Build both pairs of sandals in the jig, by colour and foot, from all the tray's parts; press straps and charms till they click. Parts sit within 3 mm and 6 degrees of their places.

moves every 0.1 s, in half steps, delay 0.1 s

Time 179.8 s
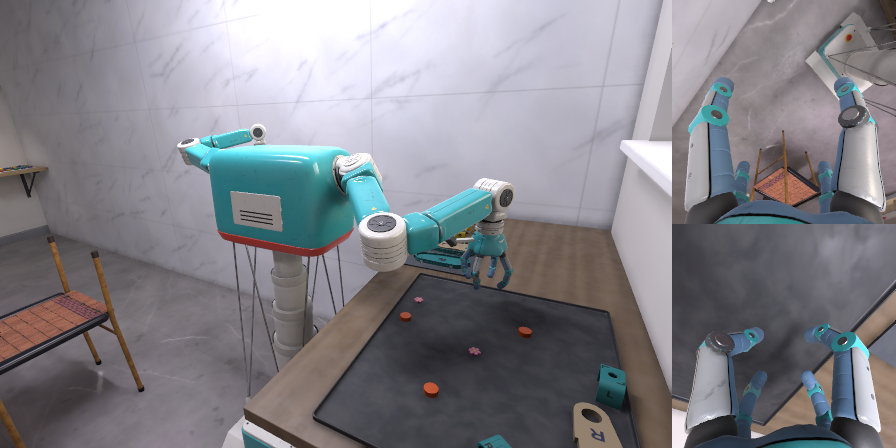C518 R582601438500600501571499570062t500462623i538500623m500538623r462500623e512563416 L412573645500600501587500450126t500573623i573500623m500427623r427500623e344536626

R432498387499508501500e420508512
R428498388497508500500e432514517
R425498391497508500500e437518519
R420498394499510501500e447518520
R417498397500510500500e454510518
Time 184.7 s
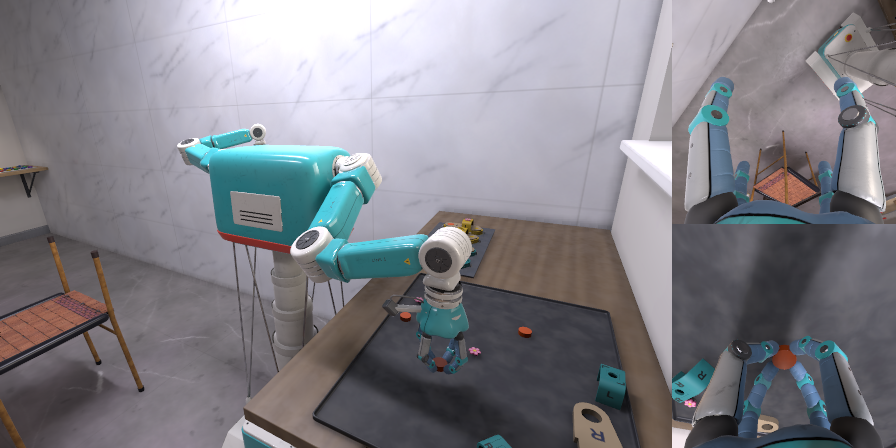C518 R544602383500600500582500557022t500483623i518500623m500518623r482500622e489570423 L412573645500600501587500450126t500573623i573500623m500427623r427500623e344536626

R591492591501502501500
R588496597
R584498601501502499500
R582498604501502499500e556514494
R576498607e559502491
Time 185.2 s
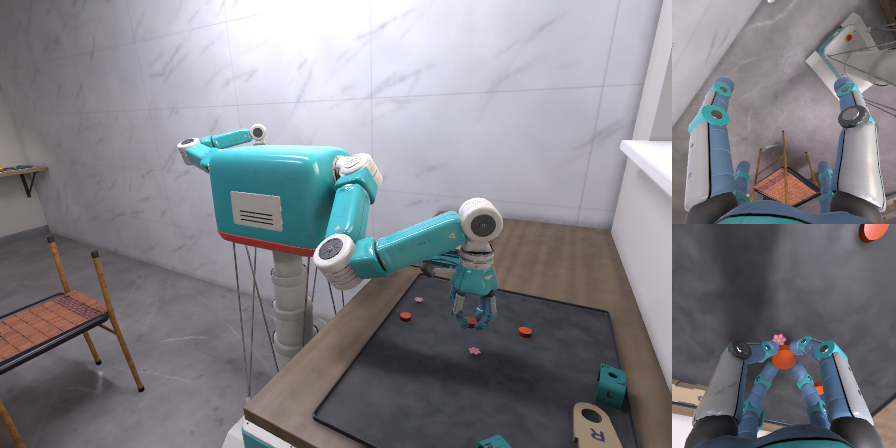C518 R566601409500600500583500555021t500483623i518500623m500518623r482500623e503575422 L412573645500600501587500450126t500573623i573500623m500427623r427500623e344536626

R573498610500502500500e563494489
R568498613e561472482
R564498615501502499500e567462482
R558498618503504500500e580480494
R554498620e586482499
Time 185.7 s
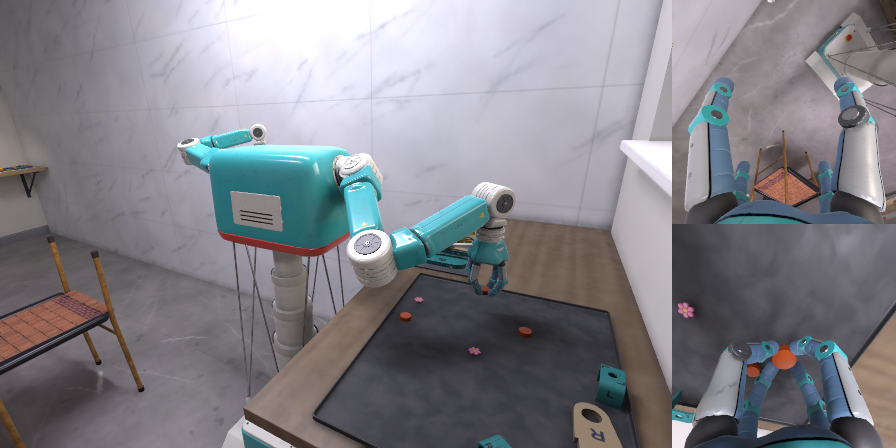C518 R584601440500600499584500554021t500483623i518500623m500518623r482500623e522570419 L412573645500600501587500450126t500573623i573500623m500427623r427500623e344536626

R550498624e597482508
R543498626501502499500e600480516
R538498627501502499500e604474525
R533498625e606474535
R529496627501502499500e607458542
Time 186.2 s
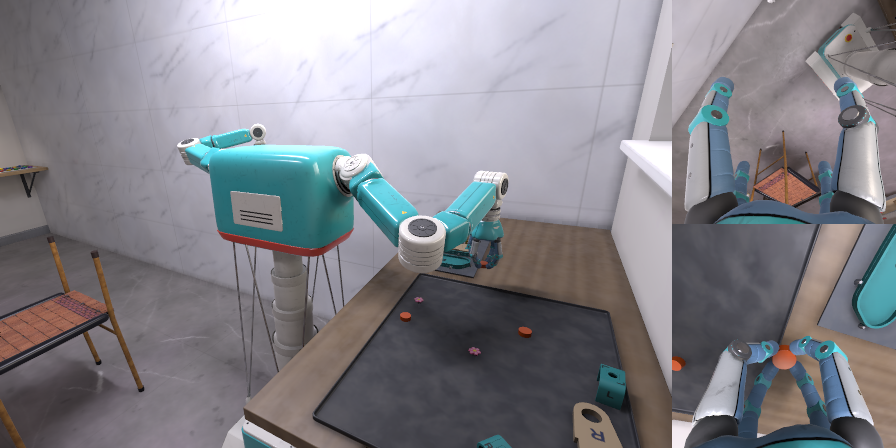C518 R595601474500600499585500553021t500483623i518500623m500518623r482500623e549563425 L412573645500600501587500450126t500573623i573500623m500427623r427500623e344535626

R524496630503504500500e607454552
R518498631e605466569
R515498631e598474579
R508498627500502500500e590472585
R503496623
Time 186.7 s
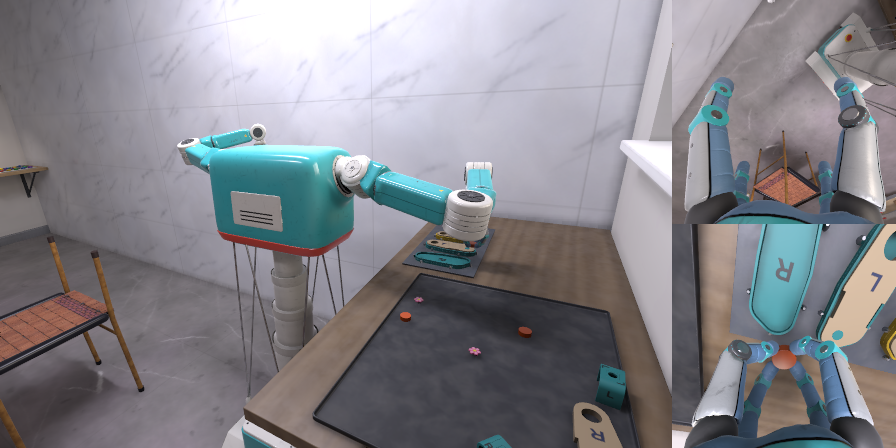C518 R599601506500600500586500551021t500483623i518500623m500518623r482500623e572555440 L412573645500600501587500450126t500573623i573500623m500427623r427500623e344536626

R499496606503502500500
R498496589
R496498580503502500500
R492502581
R488510589
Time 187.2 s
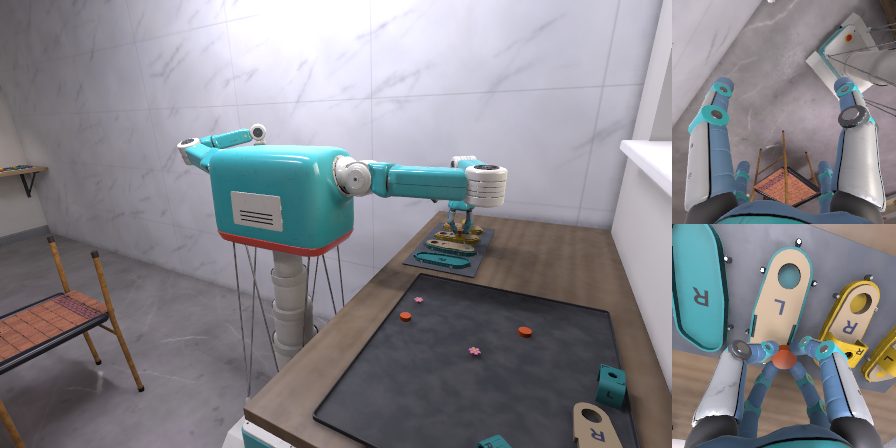C518 R598600536500600500587500549021t500483623i518500623m500518623r482500623e590547466 L412573645500600501587500450126t500573623i573500623m500427623r427500623e344536626

R487516593
R484526585500502500500
R484534569
R488528543
R496516520
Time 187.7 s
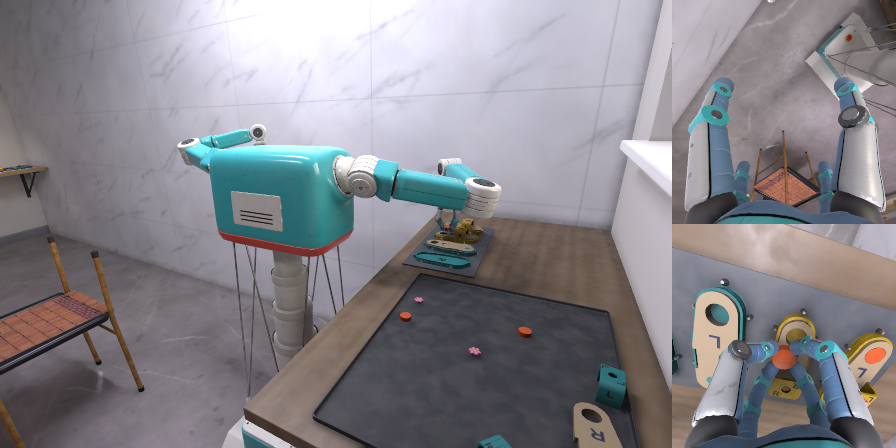C518 R594607556500600499587501549021t500483623i518500623m500518623r482500623e593561484 L412573645500600501587500450126t500573623i573500623m500427623r427500623e344536626

R499506504
hold
hold
hold
hold
Rm500492496
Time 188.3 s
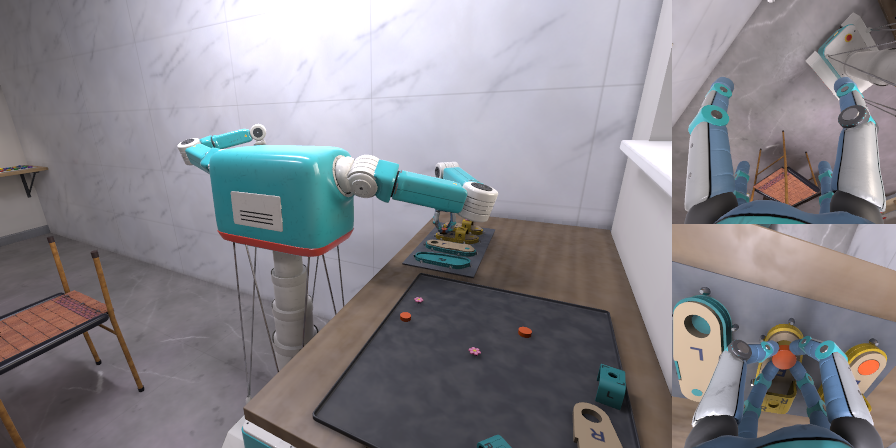C518 R594609559500600500587500549021t500483623i518500623m500518623r482500623e593563487 L412573645500600501587500450126t500573623i573500623m500427623r427500623e344536626

hold
R499496499
R497496497
hold
hold
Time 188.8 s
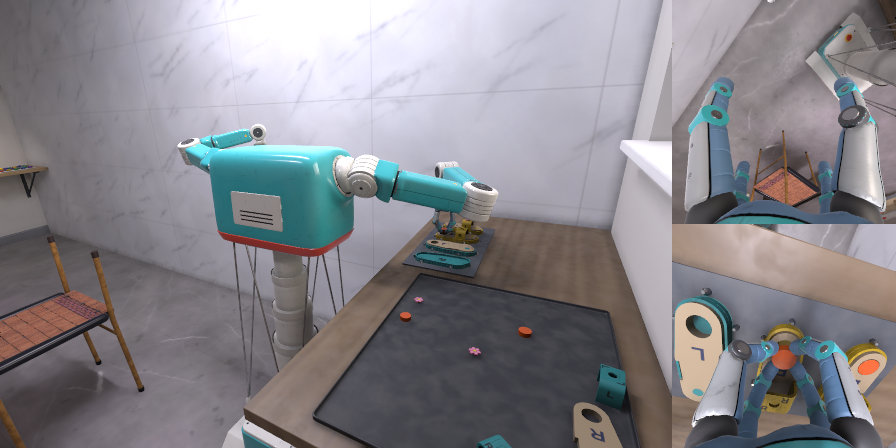C518 R593609559500600500587500549021t500483623i518500623m500518623r482500623e593563487 L412573645500600501587500450126t500573623i573500623m500427623r427500623e344536626

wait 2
R499498499
R499502499
R499504499
R500506500
R500506500
R499504499
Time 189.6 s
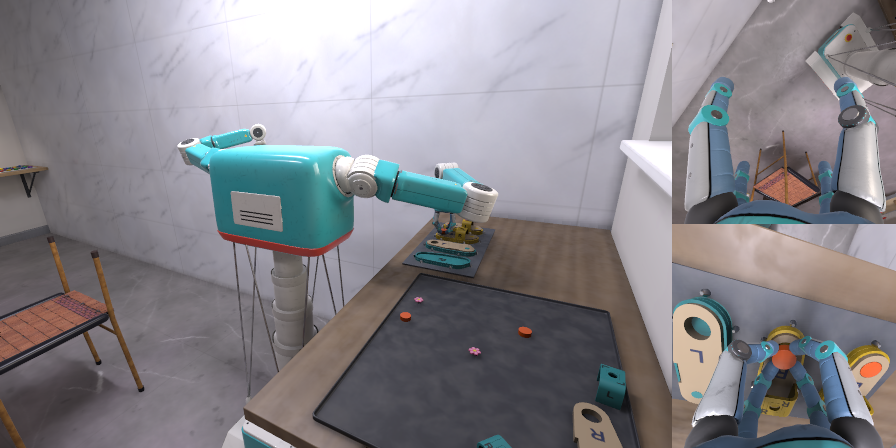C518 R593610559500600500587500549021t500483623i518500623m500518623r482500623e593564487 L412573645500600501587500450126t500573623i573500623m500427623r427500623e344536626

R499502499
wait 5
R500500500
hold
hold
hold
hold
Rt500502499i497500499m500496498r503500499
R500498500t500501500i499500500m500499500r501500500
R500492500t500498500i502500500m500501500r498500500
R500488500t500497500i503500500m500503500r497500500
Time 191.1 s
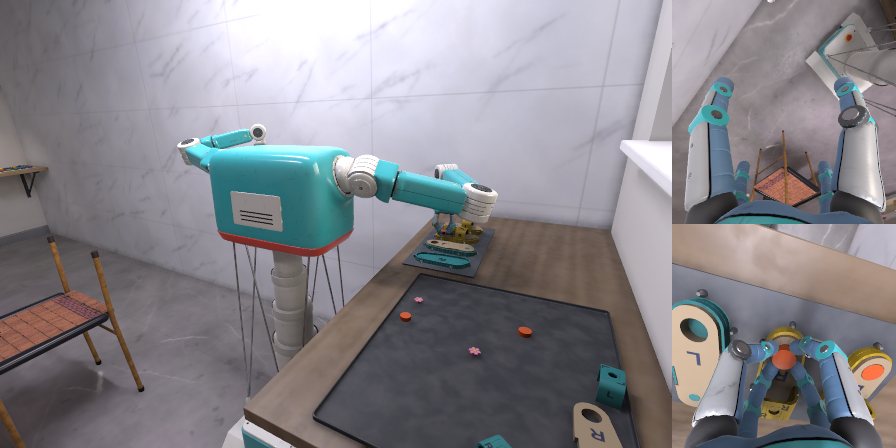C518 R593611559500600500587500549023t500482623i518500623m500519623r482500623e593564487 L412573645500600501587500450126t500573623i573500623m500427623r427500623e344536626

R500486500
R500488500
Rt500498500i501500500
R500496497i501500500m500501500r499500500
Ri501500500r499500500
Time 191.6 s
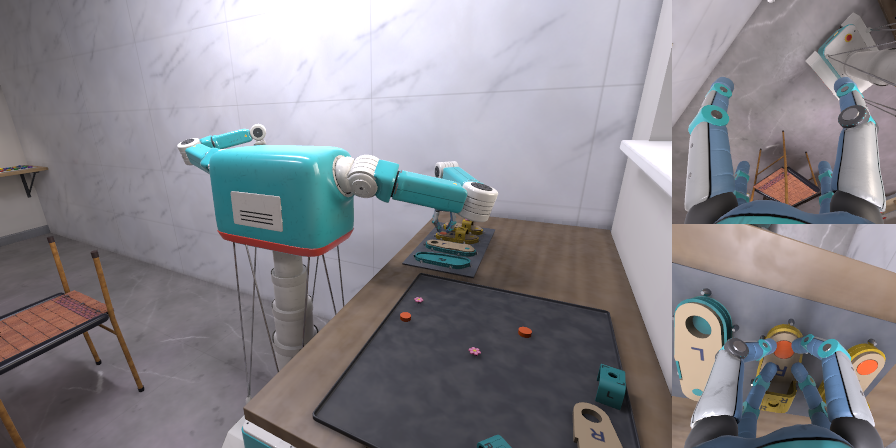C518 R593609559500600500587500549028t500479623i521500623m500521623r479500623e593563487 L412573645500600501587500450126t500573623i573500623m500427623r427500623e344536626

hold
hold
R500484497t500491500i509500500m500509500r491500500
R499470489t500486500i514500500m500514500r486500500
R501460466501498499500
